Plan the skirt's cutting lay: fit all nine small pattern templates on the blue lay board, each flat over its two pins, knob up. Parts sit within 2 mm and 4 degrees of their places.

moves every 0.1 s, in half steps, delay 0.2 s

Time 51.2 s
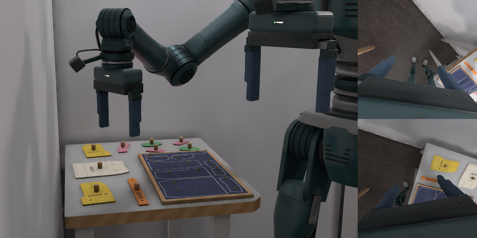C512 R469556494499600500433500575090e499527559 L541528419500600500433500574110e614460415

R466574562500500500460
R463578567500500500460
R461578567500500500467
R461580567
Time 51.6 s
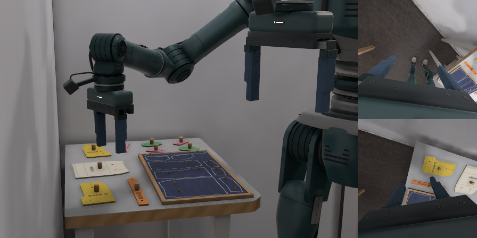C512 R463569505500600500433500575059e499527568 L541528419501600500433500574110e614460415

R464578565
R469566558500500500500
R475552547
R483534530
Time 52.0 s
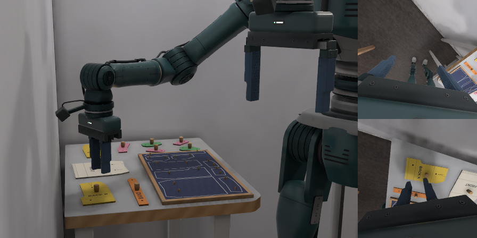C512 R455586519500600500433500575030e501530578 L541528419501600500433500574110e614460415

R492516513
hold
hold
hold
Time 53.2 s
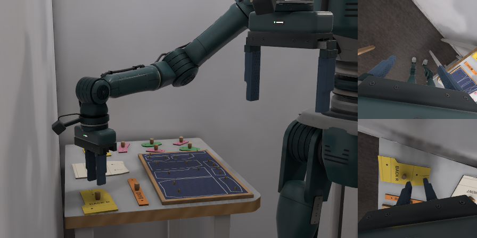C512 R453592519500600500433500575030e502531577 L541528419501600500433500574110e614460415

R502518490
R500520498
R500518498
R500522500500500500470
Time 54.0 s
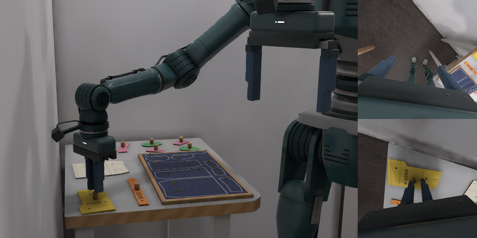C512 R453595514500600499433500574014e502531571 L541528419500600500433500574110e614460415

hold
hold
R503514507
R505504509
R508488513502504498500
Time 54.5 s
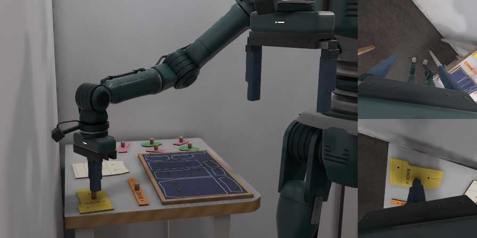C512 R453595514499600499433500574000e502532571 L541528419500600500433500574110e614460415

R512470516502512500500
R525460532500528500500
R544464555500546500500
R561478578500562500500
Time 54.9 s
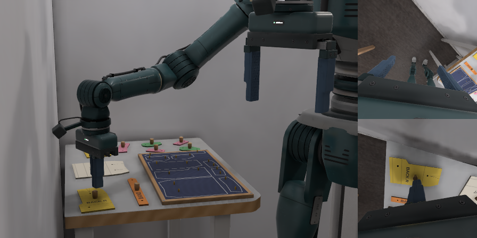C512 R454592516499600500436499577000e502532574 L540528419501600500433500574110e614460415

R571490590500574500500
R576496597500580498500e554504607
R578498599500582498500
R578500599500582498500
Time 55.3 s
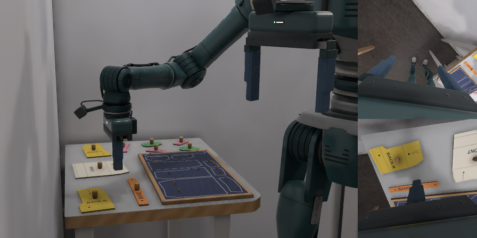C512 R466587531499600500475500597000e509535593 L540528419501600500433500574110e614460415

R578500597500582500500
R578502599500584500500
R575504594500580498500
R568510583500570498500
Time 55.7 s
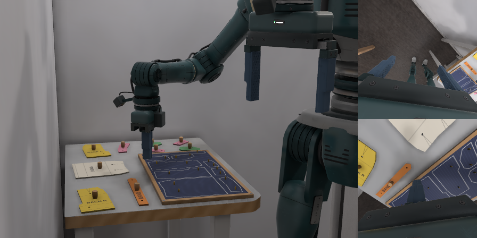C512 R483587552500600500534501594000e524533615 L540528419501600500433500574110e614460415

R554514569502558500500
R533518546502538500500
R517520523502518498500
R507518509
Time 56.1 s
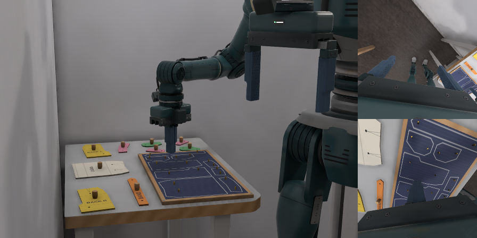C512 R497588569500600499577501564000e546532628 L541528419501600500433500574110e614460415

R502512502
R500506500500500500500
hold
hold
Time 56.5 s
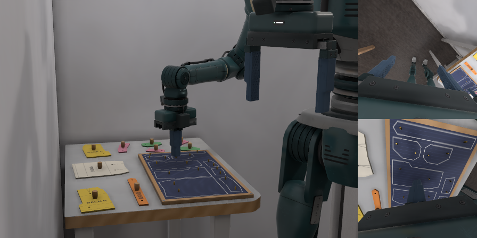C512 R499592573500600500581500558000e550532628 L541528419501600500433500574110e614460415

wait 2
R497500495500498500530
R490500486500494500500
R473500466500482500500
R454500444500470500500
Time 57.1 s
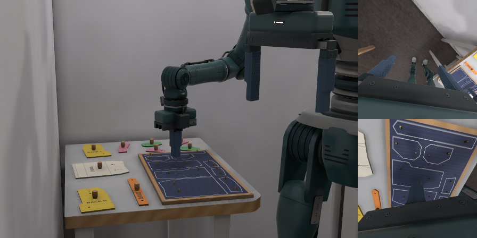C512 R499592572500600500581500558002e550533628 L541528419501600500433500574110e614460415

R437500424500460500500
R427500410500454500500
R422500403498450500500
R420500401498450500500
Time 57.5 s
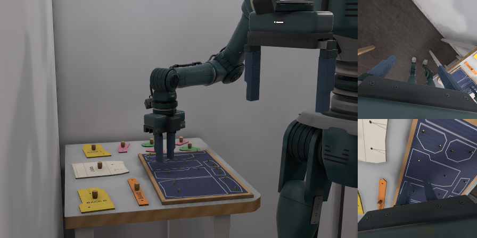C512 R488592558500600500565500576030e531536616 L541528419501600500433500574110e614460415

R420500399498450502500
R422500399498450502500
R422500401498450500500
R424500403498450500500
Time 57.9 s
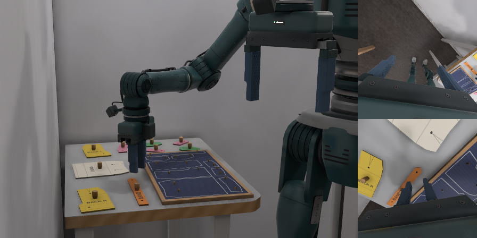C512 R473592540500600500536500593030e517538601 L541528419501600500433500574110e614460415

R432500413498456502500
R448500429500466502500
R468500457500478502500
R483500477498488502500
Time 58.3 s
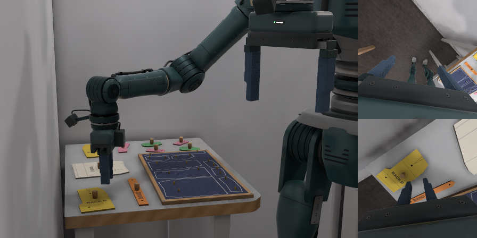C512 R457592520501600500501500600030e505535577 L540528419501600500433500574110e614460415

R493502493
hold
R500500498500500500500
R502500498
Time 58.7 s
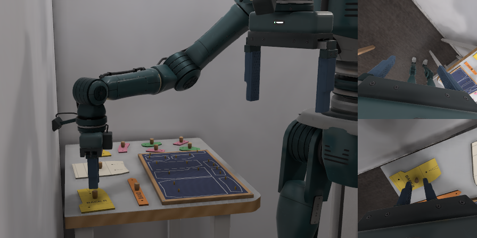C512 R452592514500600500490500600030e503532570 L541528419501600500433500574110e614460415

hold
hold
hold
hold
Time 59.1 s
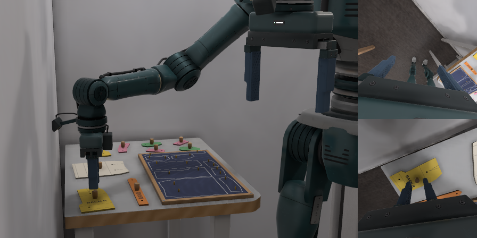C512 R452592513500600500490500600030e503532569 L541528419501600500433500574110e614460415

hold
R500500502
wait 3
R500508500
R500516500
R500522500
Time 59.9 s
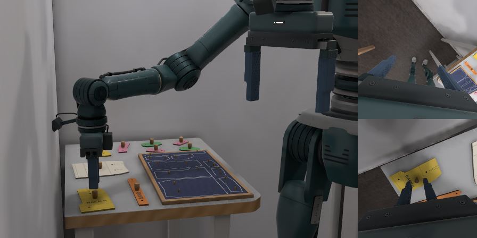C512 R452592514500600500490500600030e503533570 L541528419501600500433500574110e614460415

R500522502
R500518502
R500514500502500500470
hold
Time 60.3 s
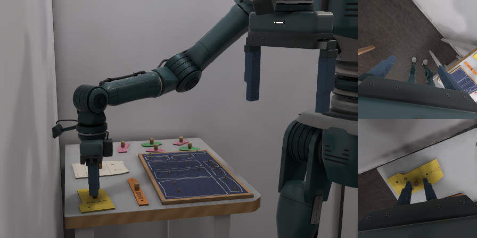C512 R452597514500600500490500600030e504533569 L541528419501600500433500574110e614460415

R500502498500500500500
R500500500
hold
hold
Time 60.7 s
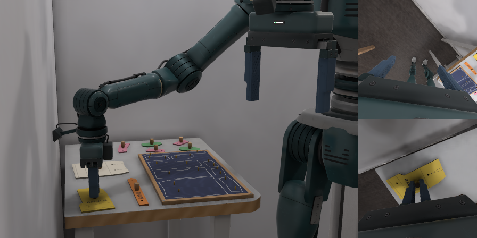C512 R452598514500600500490500600012e504533568 L541528419501600500433500574110e614460415

R500498500
R500492500
R502482502
R505470505500504500500
R510462514500512500500
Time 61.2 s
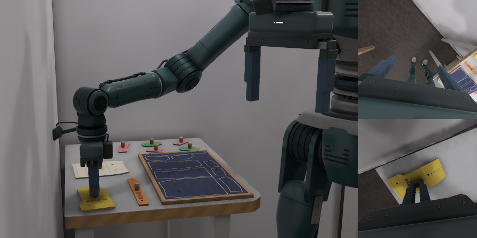C512 R452597514500600500491500600011e504533568 L541528419501600500433500574110e614460415

R525460534500528500500
R544466555500546500500
R561478578500562500500
R573490592500574498500
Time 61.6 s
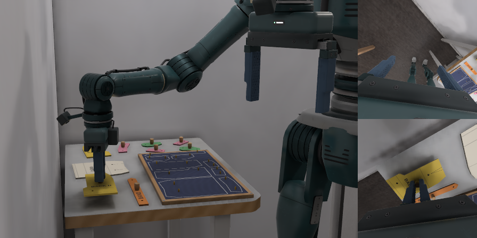C512 R456589519500600500505500600011e504534575 L540528419501600500433500574110e614460415

R578498599500580498500
R580500601500584500500
R582500602500584500500
R582502602500582498500e596506584
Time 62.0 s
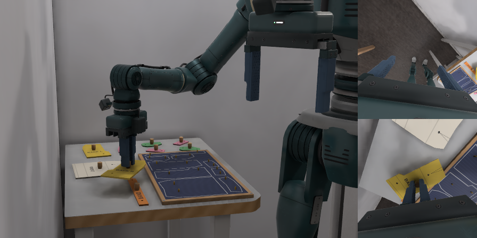C512 R472587538500600499557501582011e516539595 L540528419501600500433500574110e614460415

R580504599500582498500e604504573
R576504599502582498500
R568510587502572498500
R556516569502556498500
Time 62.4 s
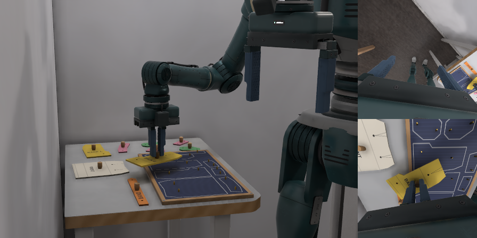C512 R489587560500600499594501535011e537541614 L541528419501600500433500574110e614460415

R535520546502538500500
R517520523500518500500
R507518509500506500500
R502512502
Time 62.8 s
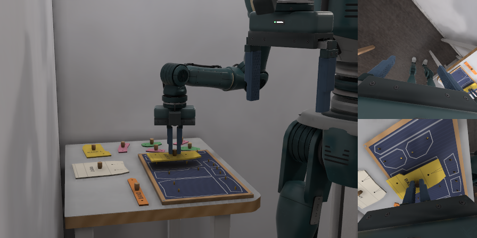C512 R499590573500600499600500499011e557541620 L541528419500600500433500574110e614460415

R500506500
hold
hold
hold
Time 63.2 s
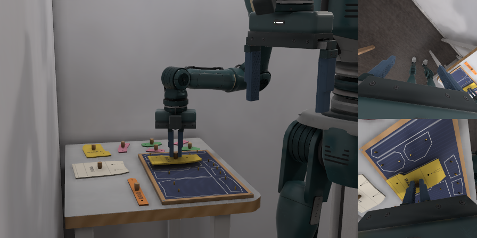C512 R499593573500600499600500498011e559542619 L541528419501600500433500574110e614460415

hold
R500502498
R501504496500502500500
R500508498
R500512500
R500514500
R500512500
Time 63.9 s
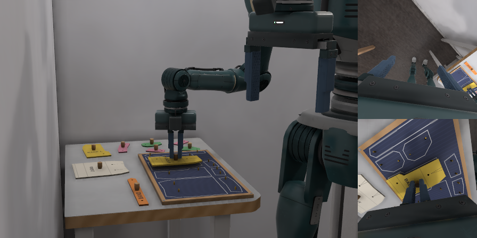C512 R499594573500600499600500497011e559542619 L541528419501600500433500574110e614460415

hold
R500502500
hold
hold
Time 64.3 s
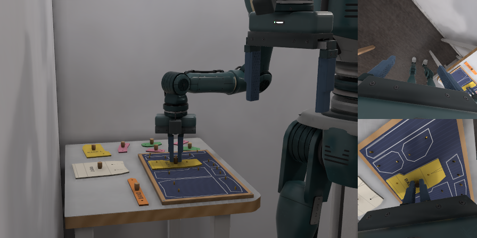C512 R499596573500600499600500497011e560542618 L541528419501600500433500574110e614460415

R500502500500500500519
hold
hold
hold
hold
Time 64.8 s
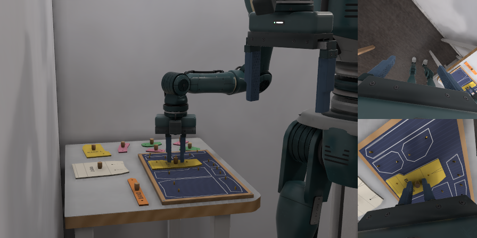C512 R499596573500600499600500497029e560542618 L541528419501600500433500574110e614460415

hold
R500496500
R500488500
R499480504
R498476510e494490511
R492480529500504500500e499484518
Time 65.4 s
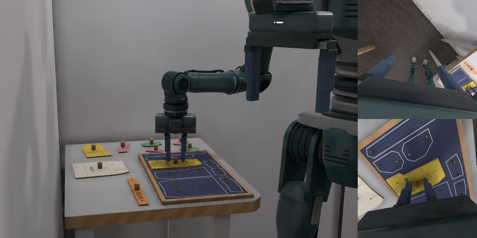C512 R499595573500600499600500497030e560542619 L541528419501600500433500574110e614460415

R481488556500510500500
R473494587500514500500
R465498610500518500500
R463500622500520500500
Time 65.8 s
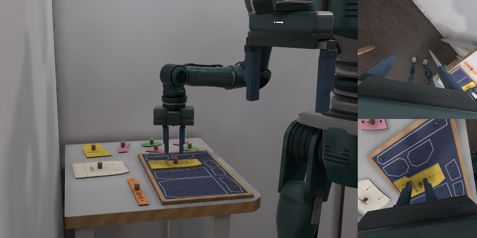C512 R497591579500600499600500494030e560539622 L541528419501600500433500574110e614460415

R461500625500520500500e498476524
R460500627500520500500e488476523
R461504625500520500500e481480517
R464506616502520500500e476486514
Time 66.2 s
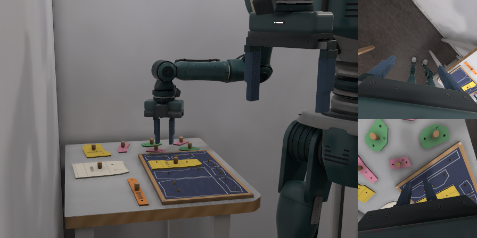C512 R489591604500600499598500480030e561535627 L541528419501600500433500574110e614460415

R469508596502516500500e474488510
R477508569502512500500
R486506540
R495506517502502500500
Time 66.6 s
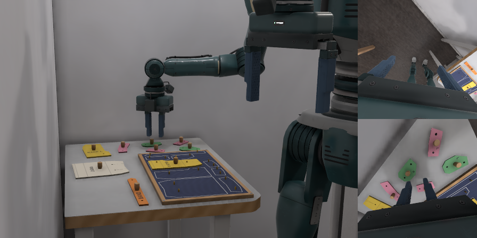C512 R482592629501600498594499466030e556531630 L541528419501600500433500574110e614460415

hold
R500500500500500500500
hold
hold
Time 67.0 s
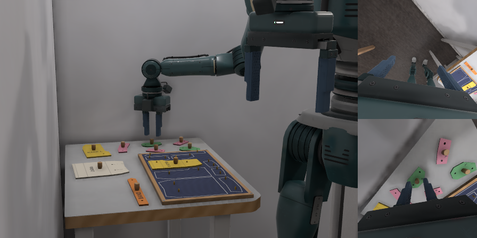C512 R480593635500600499593499463030e554531630 L541528419501600500433500574110e614460415

hold
R498506498
R496514497
R496520497
R498522500
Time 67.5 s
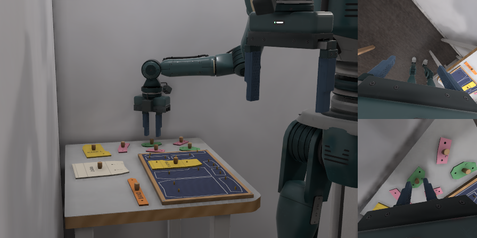C512 R479594634500600499593499463030e554531630 L541528419501600500433500574110e614460415

R498518500
R500514500502500500470
hold
hold
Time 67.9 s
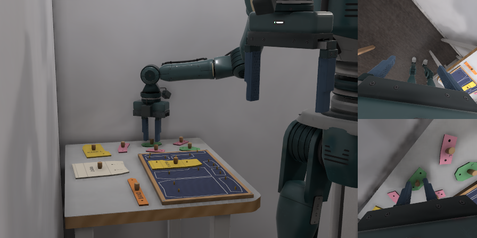C512 R479598634500600499593499464030e553532629 L541528419501600500433500574110e614460415

hold
R500500500
hold
hold
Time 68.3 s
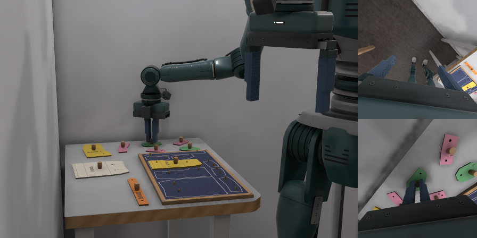C512 R479599634500600500593500464011e553532629 L541528419501600500433500574110e614460415

R500492500
R500482498
R503470494
R508462485
R522462463498502500500
R538468437498504500500e540504500
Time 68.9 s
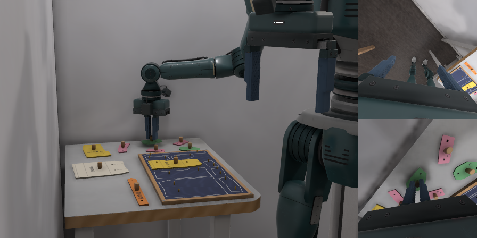C512 R479595634500600500593500464011e554531629 L541528419501600500433500574110e614460415

R554478413500504500500
R562490398500504500500
R565500393500504500500
R565504393498504498500e543520472
